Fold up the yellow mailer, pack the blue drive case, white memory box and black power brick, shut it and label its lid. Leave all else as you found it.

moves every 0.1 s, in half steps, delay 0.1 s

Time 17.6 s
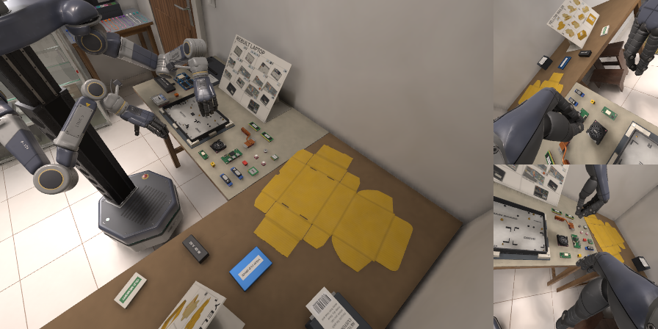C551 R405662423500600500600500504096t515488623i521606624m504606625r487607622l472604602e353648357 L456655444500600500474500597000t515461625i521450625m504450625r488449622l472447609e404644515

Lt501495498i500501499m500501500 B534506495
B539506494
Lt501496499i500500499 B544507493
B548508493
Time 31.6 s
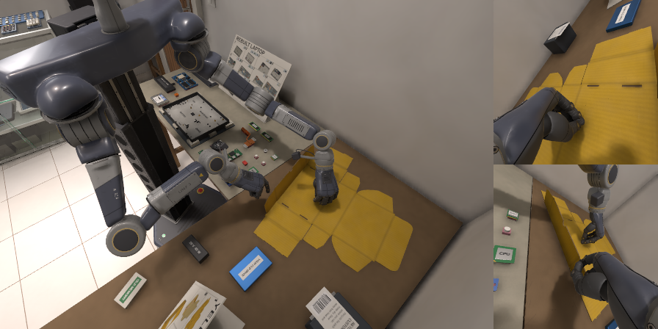C551 R504687368508600494599493508000t533578594i521600625m505540564r490537559l478537555e420652314 L566700369501600499491502600000t513454622i522454624m505451624r488449622l472447609e511645449

R476530478486484495500i506507497
R483530468484482494500
R487530464483480492500
R489528465483480492500
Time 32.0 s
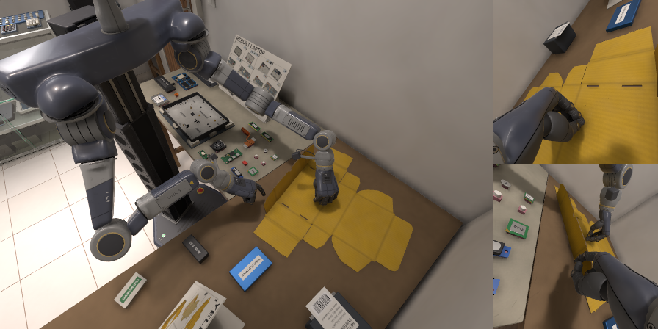C551 R499694362515597483597489524000t533578594i529610621m505540564r490537559l478537555e409651310 L566700369501600499491501600000t513454622i522454624m505451624r488449622l472447609e511645449

R493518478490488496500
R497508492497496500500
hold
hold
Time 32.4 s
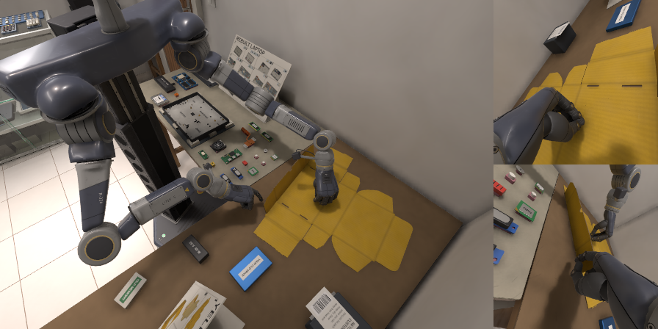C551 R498696359518596479595489530000t533578594i529610621m505540564r490537559l478537555e407649308 L566700369501600499491501600000t513454622i522454624m505451624r488449622l472447609e511645449

hold
hold
R503500500
R503502500
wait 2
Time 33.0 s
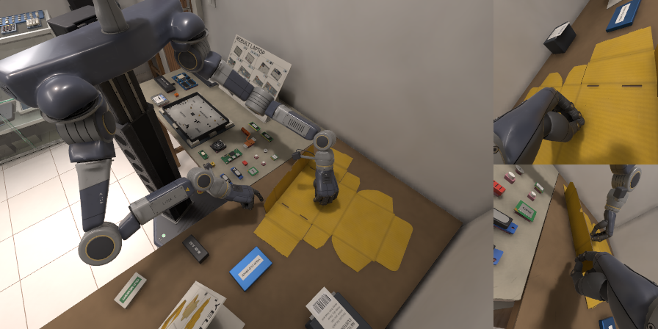C551 R498696359518596479595489530000t533578594i529610621m505540564r490537559l478537555e407649308 L566700369501600499491501600000t513454622i522454624m505451624r488449622l472447609e511645448

hold
R504514490
R505528483e496494496
R505530486
R505524491
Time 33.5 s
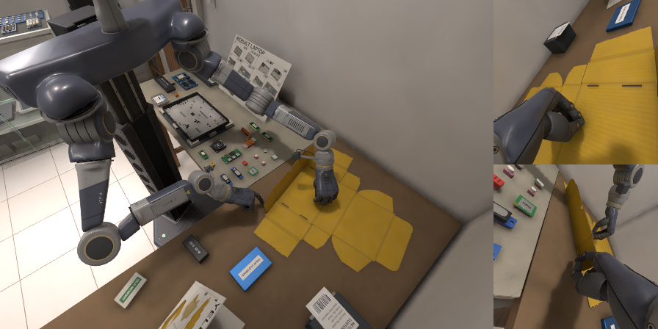C551 R499699357518596479595489530000t533578594i529610621m505540564r490537559l478537555e407648307 L566700369501600499491501600000t513454622i522454624m505451624r488449622l472447609e511645448

R516508479
R528494461
R530490465
R523492478
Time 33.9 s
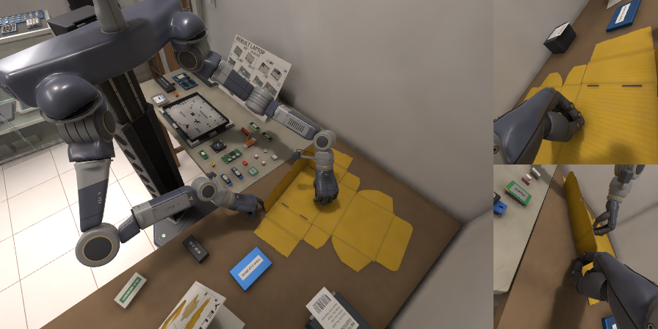C551 R502701352518596479595489530000t533578594i529610621m505540564r490537559l478537555e408646306 L566700369501600499491501600000t513454622i522454624m505451624r488449622l472447609e511645448

R523492486
R528492487i499499501
R532492489
R535490494i499501500
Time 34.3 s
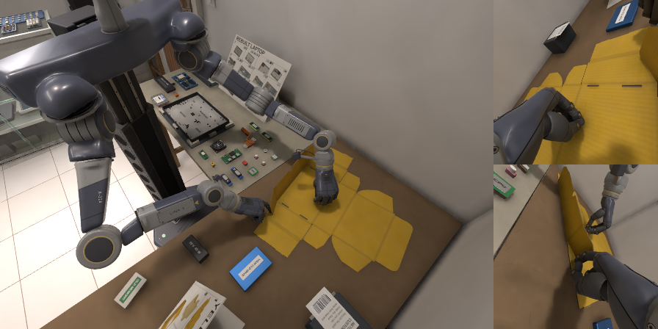C551 R508700348518596479595489530000t533578594i529609621m505540564r490537559l478537555e412643304 L566700369501600499491501600000t513454622i522454624m505451624r488449622l472447609e511645448

R534476501
R531464507i499503499
R523466507502498513500e553456486
R517474505504498525500i500503499
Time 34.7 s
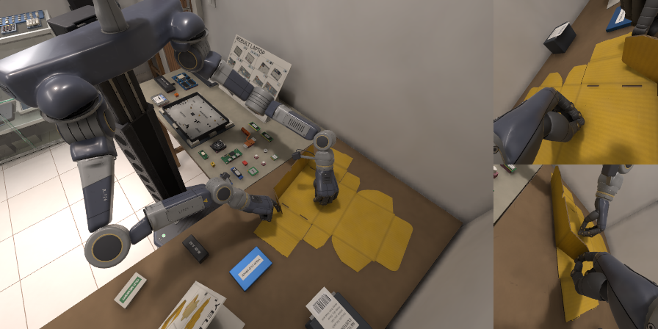C551 R515694348518596479595489530000t533578594i528608622m505540564r490537559l478537555e419640303 L566700369501600499491501600000t513454622i522454624m505451624r488449622l472447609e511645448

R517474505507498531500i500503499
R517476505508496532500
R517476505507496531500
R519478503507496531500
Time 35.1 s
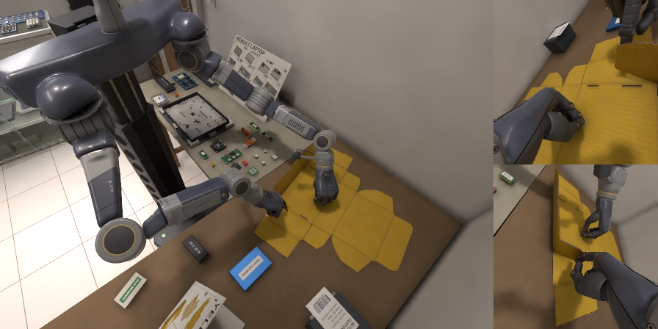C551 R518688349494598484594511532000t533578594i528610622m505540564r490537559l478537555e436625302 L566700369501600499491501600000t513454622i522454624m505451624r488449622l472447609e511645449

R519480503507496531500i501502499
R520480508506498529500
R529486524505498518500e554478533
R534496542i501501499e548486536
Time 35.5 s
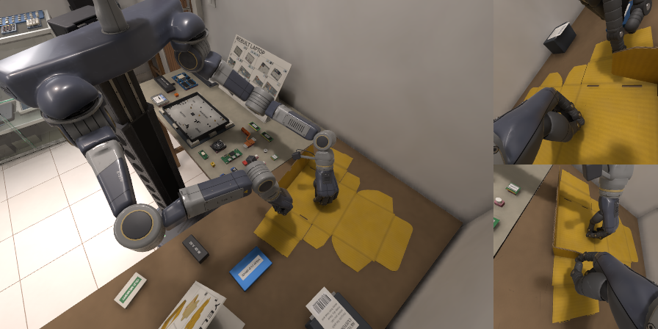C551 R522683351472595488589530535000t533578594i529611621m505540564r490537559l478537555e448620308 L566700369501600499491501600000t513454622i522454624m505451624r488449622l472447609e511645449

R528502553500500500500i501500500
R514506559
R500510557
R490510553
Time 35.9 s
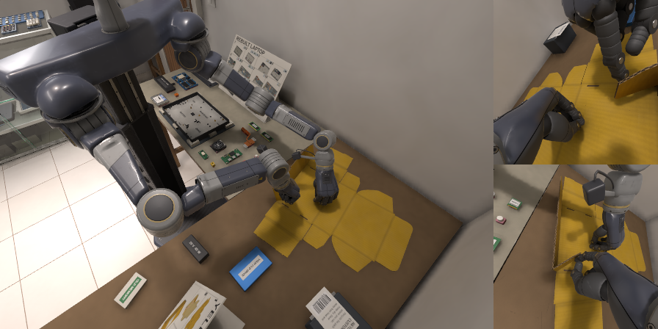C551 R526683362471595488588531536000t533578594i529610621m505540564r490537559l478537555e454619314 L566700369501600499491501600000t513454622i522454624m505451624r488449622l472447609e511645449

R485510540
R484510529
R489506515i500500499
R499502499
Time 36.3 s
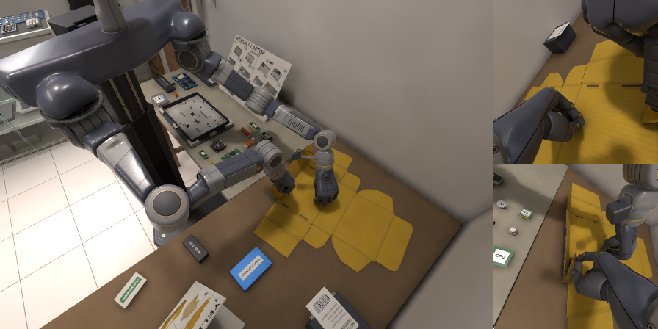C551 R524685371472595488588530536000t533578594i529611621m505540564r490537559l478537555e456621317 L566700369501600499491501600000t513454622i522454624m505451624r488449622l472447609e511645449

R511494470e500486492
R520486442i500499500e494482483
R512488422
R493494415i500500501
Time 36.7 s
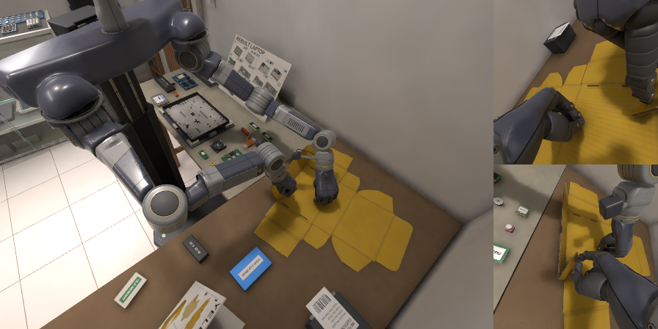C551 R526684363472595488588530536000t533578594i529610620m505540564r490537559l478537555e453619313 L566700369501600499491501600000t513454622i522454624m505451624r488449622l472447609e511645449

R468498425i500500501
R459500438
R488500430e469496474
R525500417
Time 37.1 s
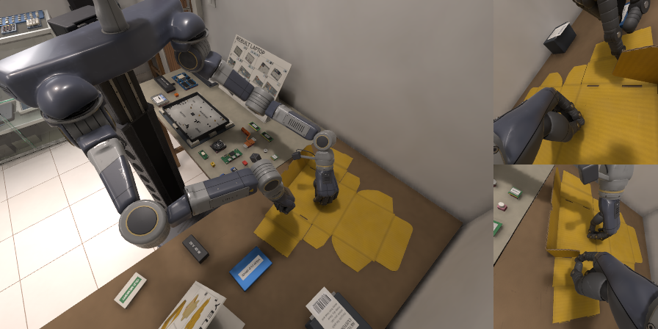C551 R520683349472595489588530536000t533578594i529610621m505540564r490537559l478537555e445620306 L566700369501600499491501600000t513454622i522454624m505451624r488449622l472447609e511645449

R538504423503508494500
R533510438507514487500
R523514448508520480500
R518516457509524476500
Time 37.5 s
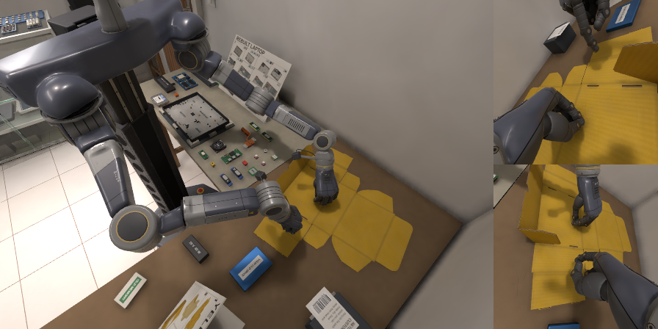C551 R527684332478597493592523530000t533578594i529610621m505540564r490537559l478537555e440623303 L566700369501600499491501600000t513454622i522454624m505451624r488449622l472447609e511645449

R518520462509526476500e461528489
R520522464510526477500e466528493
R519524471512524475500
R516528477509522476500
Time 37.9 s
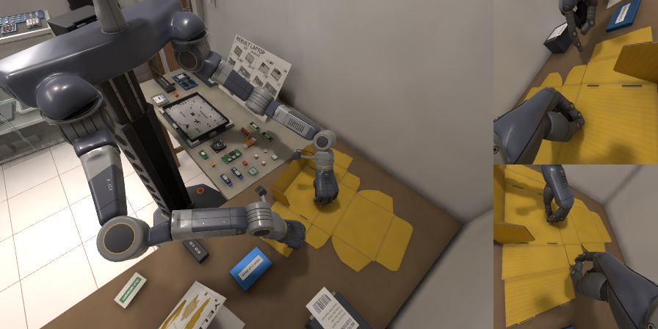C551 R532689324496600504599504512000t533578594i529610621m505540564r490537559l478537555e432630302 L566700369501600499491501600000t513454622i522454624m505451624r488449622l472447609e511645449

R512542481505514486500
R509550487
R507534493
R501512499
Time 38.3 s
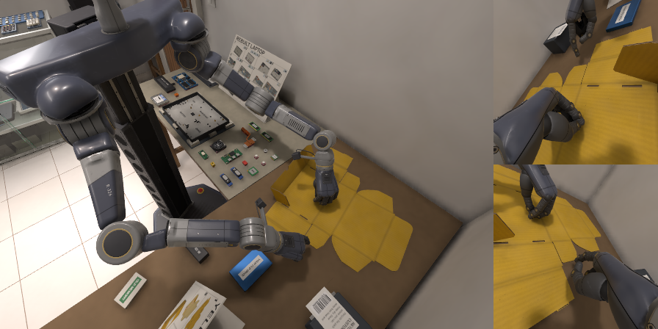C551 R534697321505600507600495504000t533578594i529610621m505540564r490537559l478537555e430635304 L566700369501600499491501600000t513454622i522454624m505451624r488449622l472447609e511645449

R500502500
hold
R501504499
R501514499
